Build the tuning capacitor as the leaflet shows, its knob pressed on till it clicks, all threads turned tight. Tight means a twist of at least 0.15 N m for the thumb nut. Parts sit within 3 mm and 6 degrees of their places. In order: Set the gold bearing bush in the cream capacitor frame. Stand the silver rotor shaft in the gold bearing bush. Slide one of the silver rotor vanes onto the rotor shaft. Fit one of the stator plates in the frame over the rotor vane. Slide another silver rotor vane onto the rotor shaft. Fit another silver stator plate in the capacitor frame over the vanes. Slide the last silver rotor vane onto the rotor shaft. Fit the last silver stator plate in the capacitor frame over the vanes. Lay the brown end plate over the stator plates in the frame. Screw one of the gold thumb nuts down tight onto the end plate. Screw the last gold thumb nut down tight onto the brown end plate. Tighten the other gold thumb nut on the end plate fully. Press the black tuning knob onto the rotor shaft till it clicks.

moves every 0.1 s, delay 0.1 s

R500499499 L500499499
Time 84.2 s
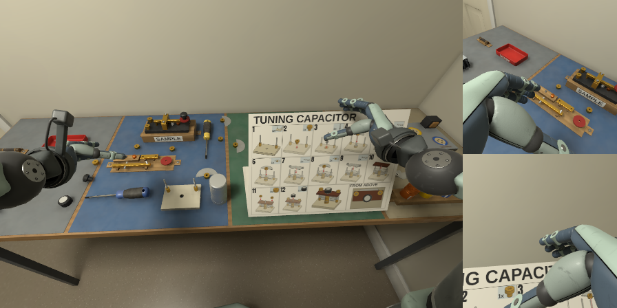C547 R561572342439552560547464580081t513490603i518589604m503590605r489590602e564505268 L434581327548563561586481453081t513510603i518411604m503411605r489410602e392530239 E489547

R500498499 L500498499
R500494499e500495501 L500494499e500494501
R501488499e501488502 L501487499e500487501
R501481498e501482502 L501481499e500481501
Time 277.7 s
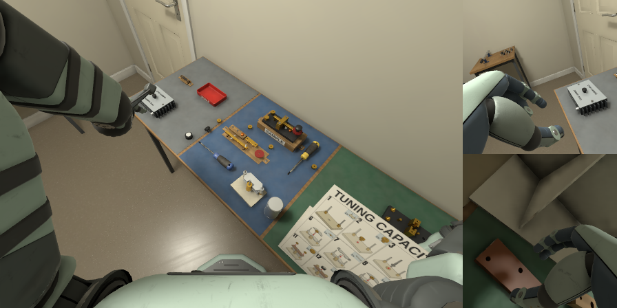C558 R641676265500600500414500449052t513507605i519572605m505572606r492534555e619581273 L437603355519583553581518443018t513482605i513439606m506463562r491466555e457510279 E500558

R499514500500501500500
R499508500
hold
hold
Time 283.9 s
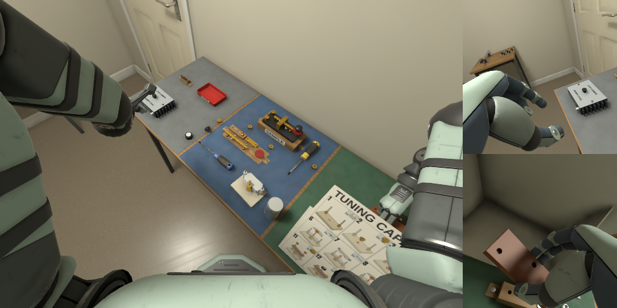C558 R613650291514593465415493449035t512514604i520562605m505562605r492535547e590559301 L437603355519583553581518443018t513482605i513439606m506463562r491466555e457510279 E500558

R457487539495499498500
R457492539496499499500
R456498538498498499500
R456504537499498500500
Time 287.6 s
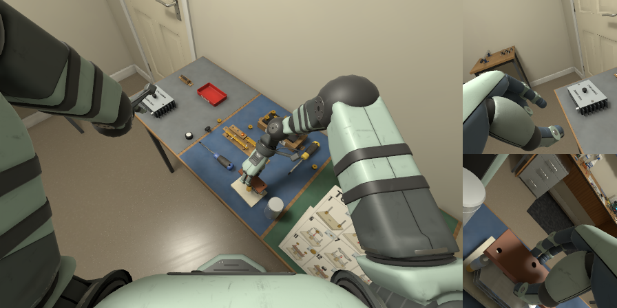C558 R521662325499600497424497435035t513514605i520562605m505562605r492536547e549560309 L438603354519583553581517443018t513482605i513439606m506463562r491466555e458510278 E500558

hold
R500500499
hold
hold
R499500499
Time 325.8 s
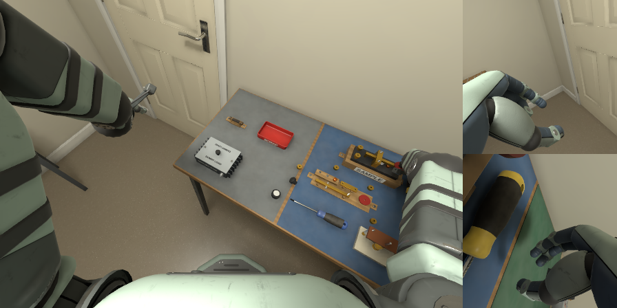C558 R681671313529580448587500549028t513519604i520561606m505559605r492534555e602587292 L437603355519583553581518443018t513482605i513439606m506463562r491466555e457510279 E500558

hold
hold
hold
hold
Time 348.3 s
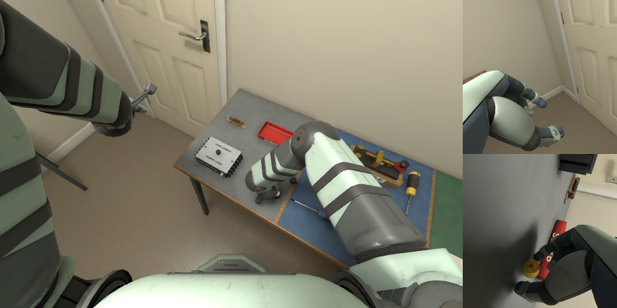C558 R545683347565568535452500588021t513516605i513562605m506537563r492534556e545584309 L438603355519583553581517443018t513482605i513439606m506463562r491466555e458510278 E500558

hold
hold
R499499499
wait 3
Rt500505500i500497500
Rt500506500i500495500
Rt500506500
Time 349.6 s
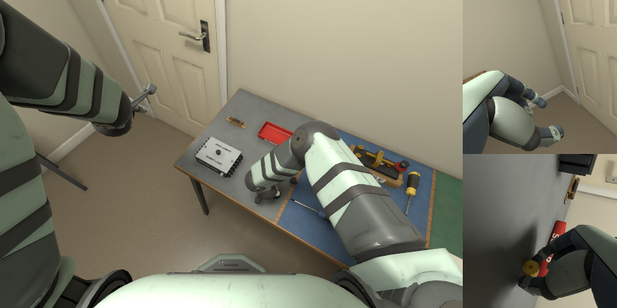C558 R545683347565568535452500588008t513525605i513555605m506537563r492534556e545584308 L438603355519583553581517443018t513482605i513439606m506463562r491466555e458510278 E500558

Rt500503499i500498499
Rt500507498i501493498m500500498r500500498
Ri501492497m500500497
Rt500508498i501492498r500500497
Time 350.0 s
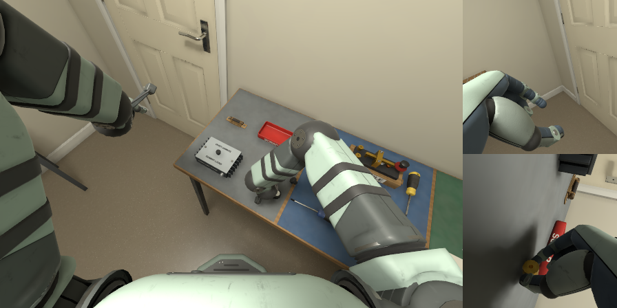C558 R545683347565568535452500588007t513526605i513554605m506537562r492534555e545584308 L438603355519583553581517443018t513482605i513439606m506463562r491466555e458510278 E500558

Rt501508498m500500497
Rm500500497r500500498
Rr500500498
Rm500500497r500500498
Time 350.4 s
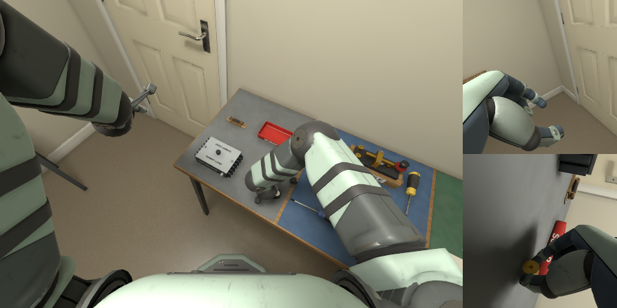C558 R545683347565568535452500588006t513526605i513553605m506537558r492534552e545584308 L438603355519583553581517443018t513482605i513439606m506463562r491466555e458510278 E500558

R500497498
R500495498m500500498r500500498
R501492499
R501490499
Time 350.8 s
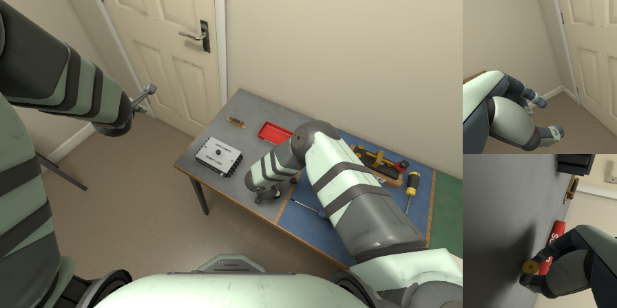C558 R545682347564568535452500588006t513526605i513553605m506537555r492534550e545583309 L438603355519583553581517443018t513482605i513439606m506463562r491466555e458510278 E500558

R500490499
Rm500500499r500501499
hold
hold
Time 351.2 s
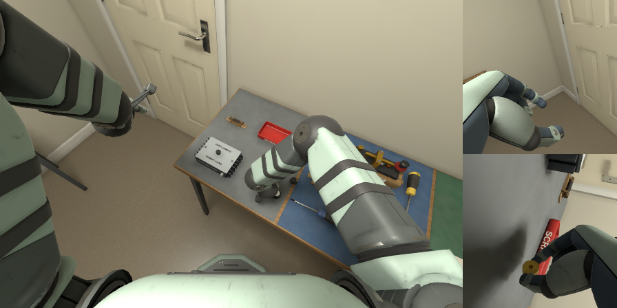C558 R545679347564568535452500588006t513526605i513553605m506537555r492535549e545581309 L438603355519583553581517443018t513482605i513439606m506463562r491466555e458510278 E500558

R501499499498500504500
R502499499495500508500
R502498500494500511500
R502498500494500513500
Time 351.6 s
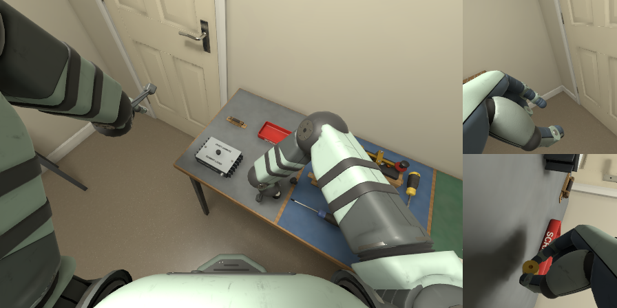C558 R545679347561572533452500588006t513526605i513553605m506537554r492535548e547578310 L438603355519583553581517443018t513482605i513439606m506463562r491466555e458510278 E500558

R502498500493500514500
R503498500492500514500
R502498500492500515500
R502498500492500516500
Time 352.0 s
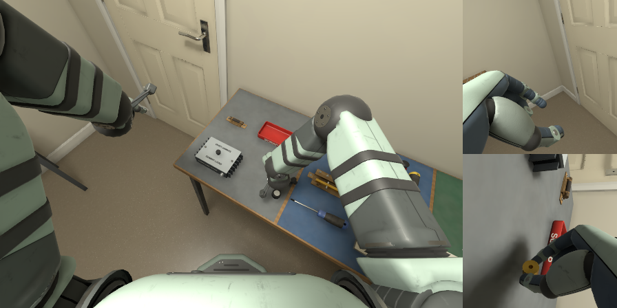C558 R546679347544587523453500588006t513526605i513553605m506537554r492535548e555567310 L438603355519583553581517443018t513482605i513439606m506463562r491466555e458510278 E500558

R502498501491500517500
R502499501491499517500
R502499501491499518500
R503499500491500518500e531502496
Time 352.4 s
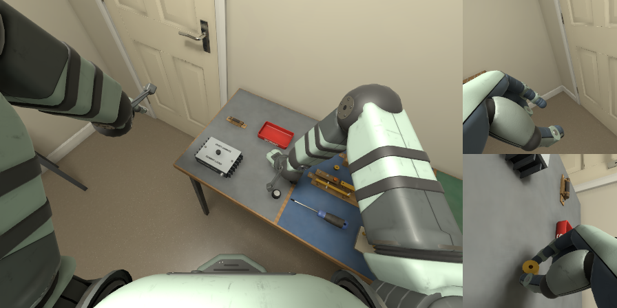C558 R546679347522597512452500588006t513526605i513553605m506537554r492535548e564563310 L437603355519583553581517443018t513482605i513439606m506463562r491466555e458510278 E500558

R503499501491500518500
R503500500491500518500
R503501500490500518500
R503501501490500518500
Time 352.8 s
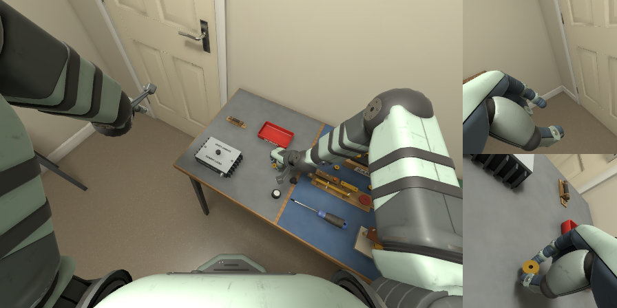C558 R546679347497600498453500588006t513526605i513553605m506537554r492535548e576566308 L437603354519583553581518443018t513482605i513439606m506463562r491466555e458510278 E500558

R502501501491500517500
R502501500491500517500
R501502500491500517500
R502502500492500516500
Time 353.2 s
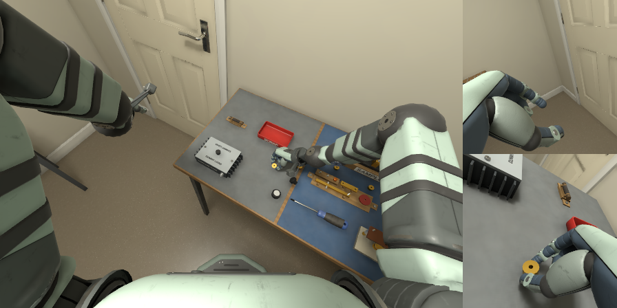C558 R546680347473595485453500588006t513526605i513553605m506537554r492535548e584574305 L437603354519583553581518443018t513482605i513439606m506463562r491466555e458510278 E500558

R502502500492500515500
R502502500492500514500
R501502500493500514500
R501502499494500513500
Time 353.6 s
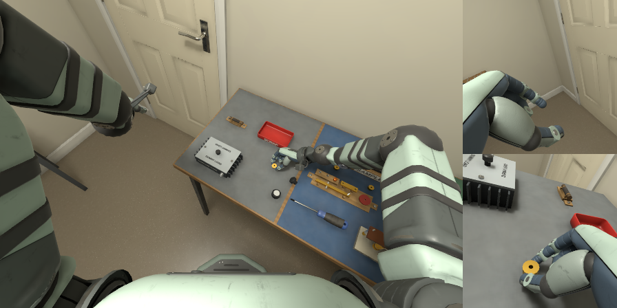C558 R546681348453584474452500588006t513526605i513553605m506537554r492535548e588586301 L437603354519583553581518443018t513482605i513439606m506463562r491466555e457510278 E500558

R501502499494500512500
R501502499495500510500
R500501499497500506500
hold
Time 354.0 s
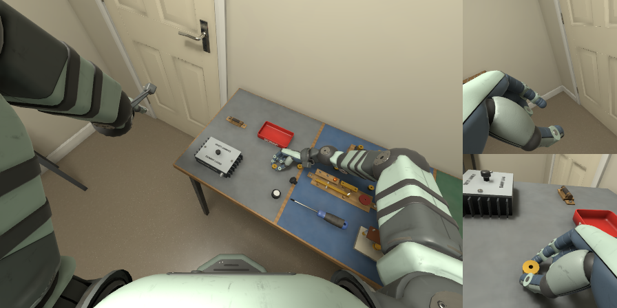C558 R547682348440574468452500588006t513527605i513553605m506537554r492535548e589597297 L437603354519583553581518443018t513482605i513439606m506463562r491466555e457510278 E500558

hold
R499499499
R499499499
hold
R498502499
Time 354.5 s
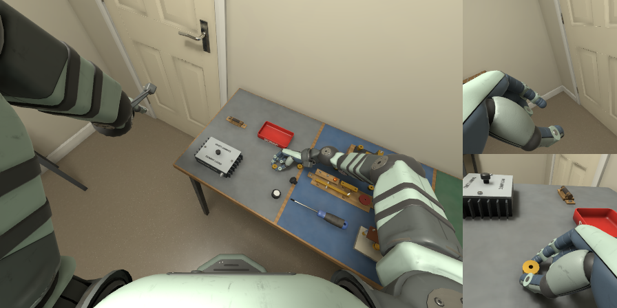C558 R547682348440573468452500588006t513527605i513553605m506537554r492535548e590597297 L437603355519583553581518443018t513482605i513439606m506463562r491466555e458510278 E500558

R498504499
R498503498
hold
R499500498t500507498i501494498r500501500
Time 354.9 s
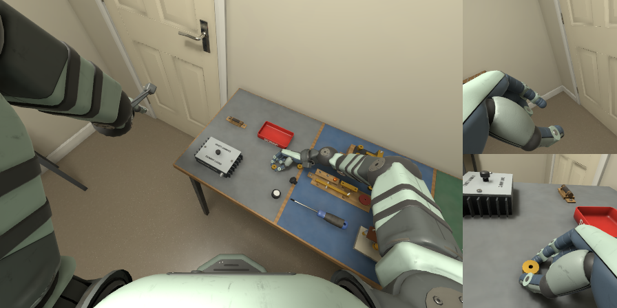C558 R546683348440573468452500588006t513526605i513553605m506537554r492535548e589599296 L437603355519583553581518443018t513482605i513439606m506463562r491466555e457510278 E500558

Rt500506498m500500501r500500501
Rt500505499i501495499
Rt500502500i500498500m499500500r500499500
Rt500499500i500500501m500500499r500500499
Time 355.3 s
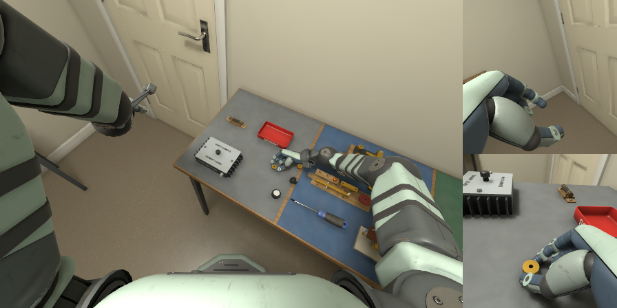C558 R546683348440573468452500588006t513527605i513554605m506537555r492535549e589599296 L437603355519583553581518443018t513482605i513439606m506463562r491466555e457510278 E500558

Ri500500499
Rt500499500i500501500
Rt500499500
Rt500496500i500503500
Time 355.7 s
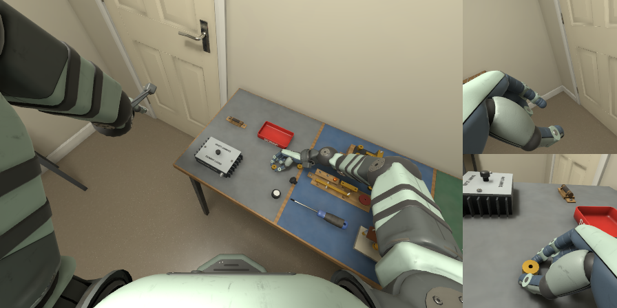C558 R546683348440573468452500588008t514525605i513555605m506537554r492535548e589599296 L437603355519583553581518443018t513482605i513439606m506463562r491466555e457510278 E500558

Rt499491500i500508500m500500502r500499502
Rt499490500i500509500m500498503r500499504
Rt498491500i500509500m500500505r500499505
Rt498493499m499500505r500500505
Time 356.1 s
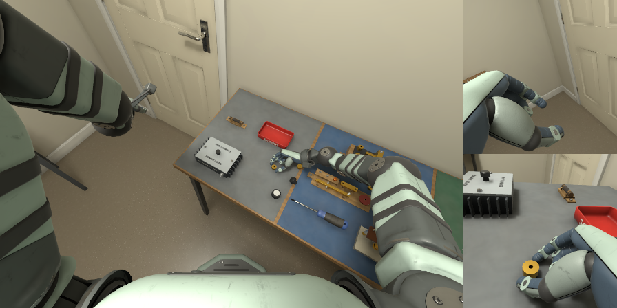C558 R546683348440573468452500588018t514519605i513562605m506536556r492534551e589599296 L437603355519583553581518443018t513482605i513439606m506463562r491466555e458510278 E500558

Rm499501505
Rt498498500i499499500r500500502
Rt499500500i499500500
Rt499505500i500495500
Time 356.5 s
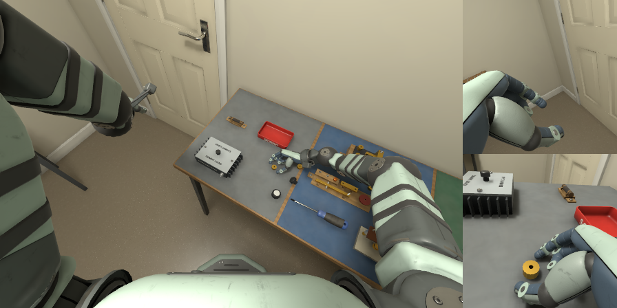C558 R546683348440573468452500588023t513515604i513565605m505537562r492534555e589599296 L437603355519583553581518443018t513482605i513439606m506463562r491466555e458510278 E500558

Rt500508499i501493499m500500497r500500497
R499499499
R499493499501498498500t500507499i501494499
R499486500502495497500t499505500i500496500m500500497r500500498
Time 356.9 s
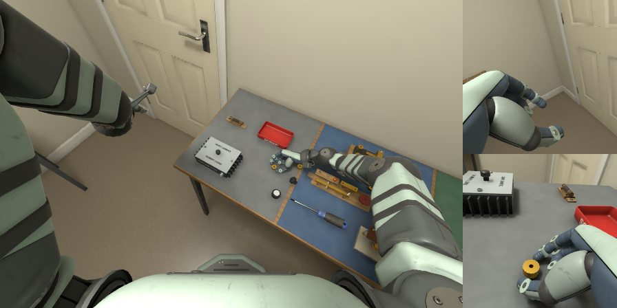C558 R546683348441574467451500587012t513523603i514558604m505537559r492534552e589598297 L437603355519583553581518443018t513482605i513439606m506463562r491466555e457510278 E500558

R498485500503491495500t499495501i499502501m500499503r500500503
R497490499504487493500
R497492499506484492500m500499503
R497493500507484492500m500501501
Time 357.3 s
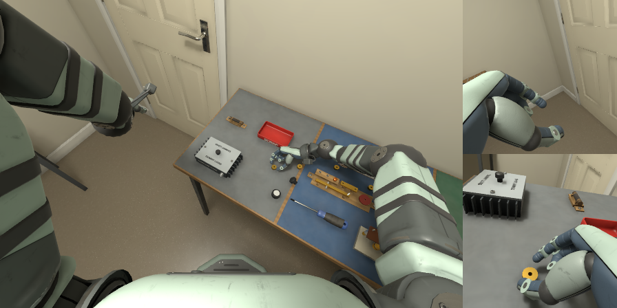C558 R546679348454580463437500578017t512519604i513560605m505536561r492534555e587591301 L437603355519583553581518443018t513482605i513439606m506463562r491466555e458510278 E500558

R497493499507484492500m500501501
R497493499507484493500
R497493498507484493500
R497494498508484494500
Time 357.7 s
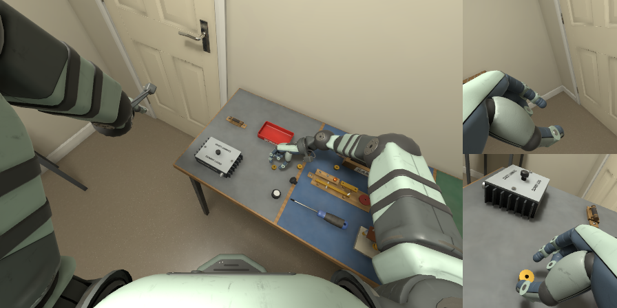C558 R546677348471588463421500562018t512518604i513560605m505536562r492534555e582587304 L437603354519583553581518443018t513482605i513439606m506463562r491466555e458510278 E500558

R498494498509484494500
R498494497509484495500
R498493498509484495500
R498494497509484495500
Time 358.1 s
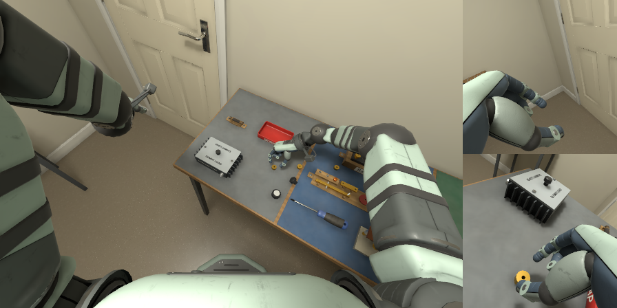C558 R546675348486594470409500542018t512518604i513560605m505536562r492534555e577582306 L437603354519583553581518443018t513482605i513439606m506463562r491466555e458510278 E500558

R497494497509484496500
R497494498509484497500
R498494497509484498500
R499494497510484498500
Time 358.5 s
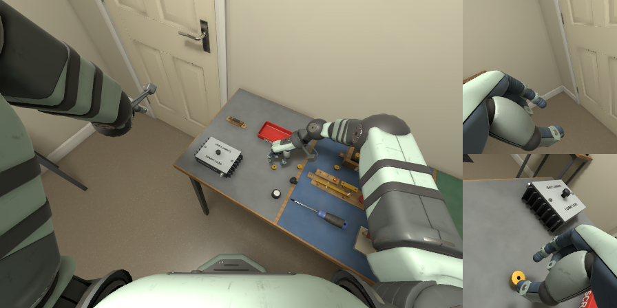C558 R546673348496598480402500520018t512518604i513560605m505536562r492534555e573578308 L437603354519583553581518443018t513482605i513439606m506463562r491466555e458510278 E500558

R499494497510484498500
R498494497510484499500
R499494497510484500500
R499495497510485500500
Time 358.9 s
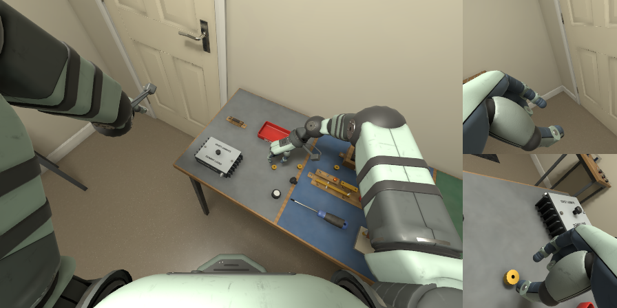C558 R546671348500600495400500497018t512518604i513560605m505536562r492534555e569574309 L437603354519583553581518443018t513482605i513439606m506463562r491466555e458510278 E500558

R500497498506491500500
R499498498
hold
R500499499500500500500
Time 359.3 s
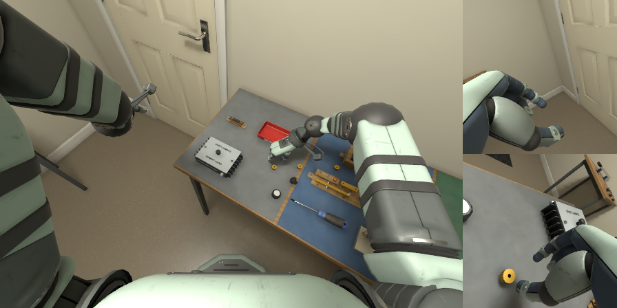C558 R545670347500600500401500489018t512518604i513560605m505536562r492534555e568573309 L437603354519583553581518443018t513482605i513439606m506463562r491466555e458510278 E500558

hold
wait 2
Rt500497501i500504501m500501503
Rt500489502i502513502m499502517
Rt501483501i504519501m499520536
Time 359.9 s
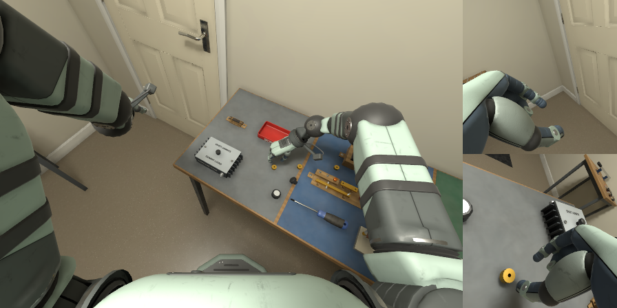C558 R546670348500600500401500489021t512516605i513563606m505537564r492534555e568573309 L437603354519583553581518443018t513482605i513439606m506463562r491466555e458510278 E500558

Rt501478499i504519499m499547538
Rt501482497i503512498m501545524
Ri504510497m501530507
Rm501513500
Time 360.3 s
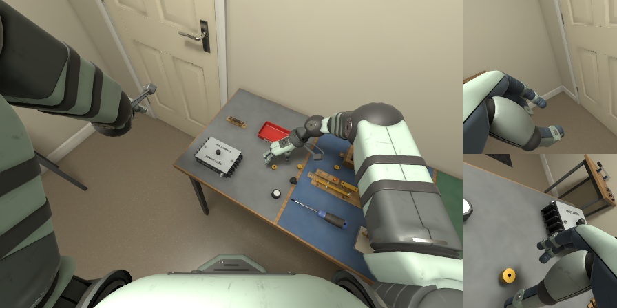C558 R546670348500600500401500489076t513493604i517583606m504579605r492534555e568573309 L437603354519583553581518443018t513482605i513439606m506463562r491466555e458510278 E500558

Rt500498499m501508500
Rt499498500
Rm500503500
hold
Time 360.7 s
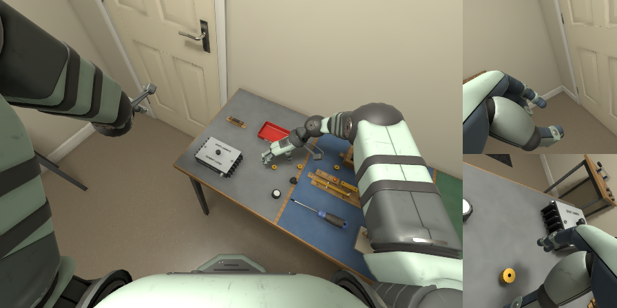C558 R546670348500600500401500489081t513489603i520586605m506589605r492534555e568573309 L437603354519583553581518443018t513482605i513439606m506463562r491466555e458510278 E500558

Rt500507502i500501500m500498500
Rt500511502i500497500m500494500
Rt500513501i500493500m500491500
Rt500512500i500490500m500490500
Rt500509499i500490499m500489500
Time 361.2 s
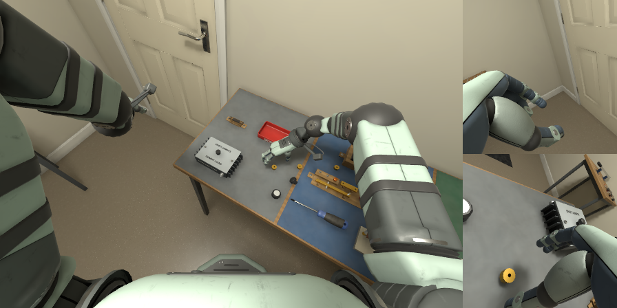C558 R546670348500600500401500489068t513501605i520580606m505582605r492534555e568573309 L437603354519583553581518443018t513482605i513439606m506463562r491466555e458510278 E500558

Rt500509500i500490500m500489500
Rt500510500i500490500m500489500
Rt500507500i500489500m500489500
Ri500496500m500495500
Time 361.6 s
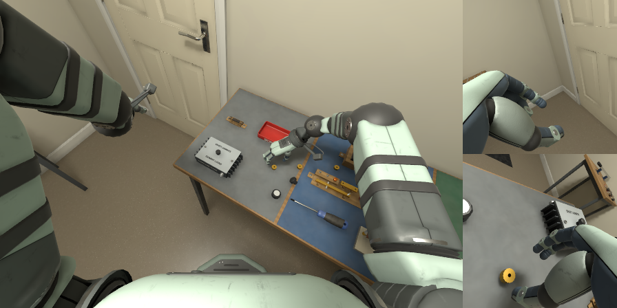C558 R546670348500600500401500489043t512512605i520567606m505569605r492534555e568573309 L437603354519583553581518443018t513482605i513439606m506463562r491466555e458510278 E500558

Rt500503500i500495500m500495500
Rt500503500m500496500
Rt500501500i500499500m500499500
Rt500505499i500496499m500497499r500500499
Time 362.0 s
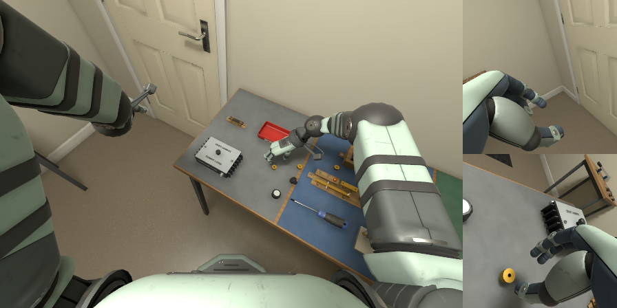C558 R546670348500600500401500489032t513517604i520561605m505562605r492534555e568573309 L437603354519583553581518443018t513482605i513439606m506463562r491466555e458510278 E500558

Rt500502500i500499500m500499500r500500501
Rt500503500i500498500m500498500r499500500
Rt500499500i500501500m500500501r500500501
Rt500499500
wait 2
R499508498
R498517497
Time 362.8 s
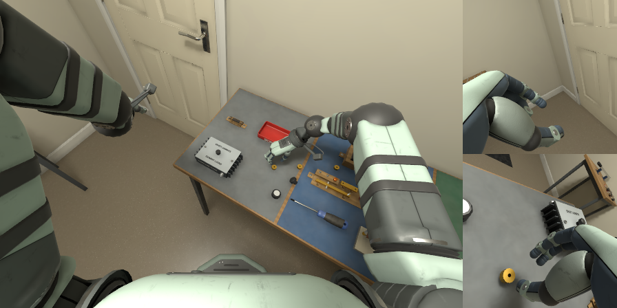C558 R546671348500600500401500489030t513518604i520560605m505561606r492534556e568574309 L437603354519583553581518443018t513482605i513439606m506463562r491466555e458510278 E500558

R498523497
R499522498
R500519498
R500514498
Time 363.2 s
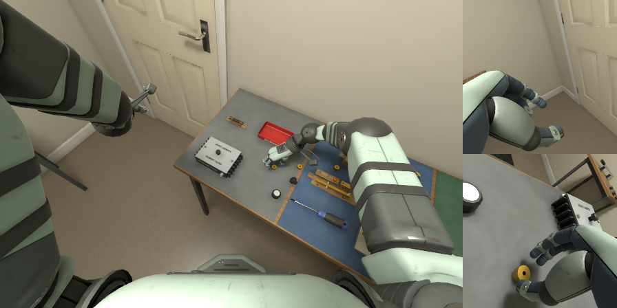C558 R545680347500600500401500489030t513518604i520560605m505561606r492534556e569584308 L437603354519583553581518443018t513482605i513439606m506463562r491466555e458510278 E500558

R500508498
hold
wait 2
R499499499
Rt500501500i500499500m500497499
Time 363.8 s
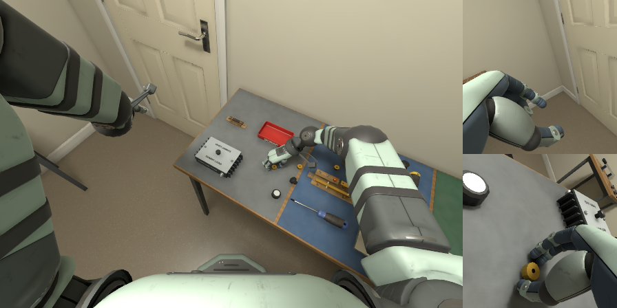C558 R545683347500600500401500489030t513518604i520560605m505561606r492534556e570587307 L437603354519583553581518443018t513482605i513439606m506463562r491466555e458510278 E500558

Rt500504500i500496500m500494499
hold
Rt500504500i500496500m500495500
Rt500504500i500496500m500496500
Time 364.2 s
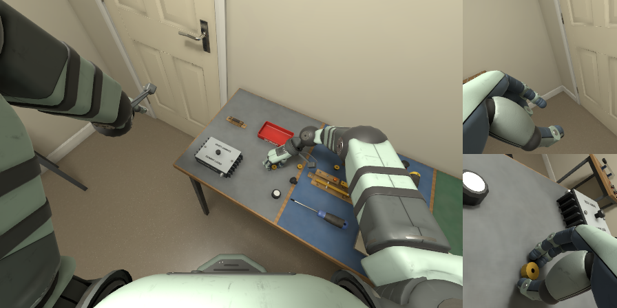C558 R545683347500600500401500489023t513521604i520557605m505556605r492534556e570587307 L437603354519583553581518443018t513482605i513439606m506463562r491466555e458510278 E500558

Ri500496500m500496500
Rt500504500i500496500m500495500
Rt500504500i500496500
Rt500499500i500496500m500501500
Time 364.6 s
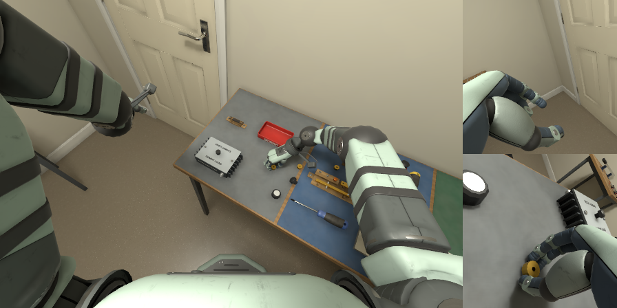C558 R545683347500600500401500489015t513524605i520553605m505551605r492534556e570587307 L437603354519583553581518443018t513482605i513439606m506463562r491466555e458510278 E500558

Rt500502500i500499500m500499500
Rt500507498i500498499m500496498r500500499
Rt501513497i499497499m500494498r500500497
Rt501510497m500496498
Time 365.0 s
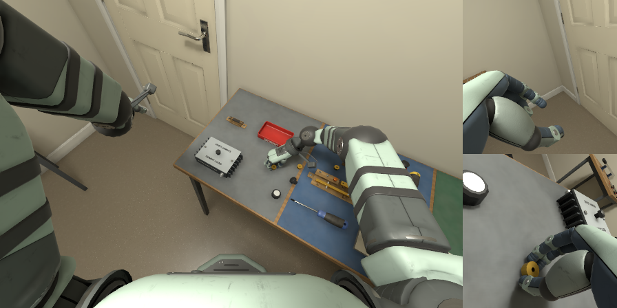C558 R545683347500600500401500489014t513525605i520552605m505551605r492534555e570587307 L437603354519583553581518443018t513482605i513439606m506463562r491466555e458510278 E500558

Rt501510497i499496498m500496498
Ri499495498m500495498r500500498
Rr500500498
Rm499495498r500500498
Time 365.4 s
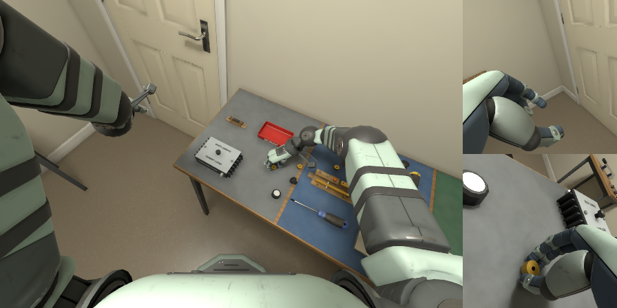C558 R545683347500600500401500489013t513526604i519552605m506550605r492534552e570587307 L437603354519583553581518443018t513482605i513439606m506463562r491466555e458510278 E500558

Rr500500498
Rt500510497r500500498
R499499498i500494498m500495498r500500498
R498499498t500511497r500501498
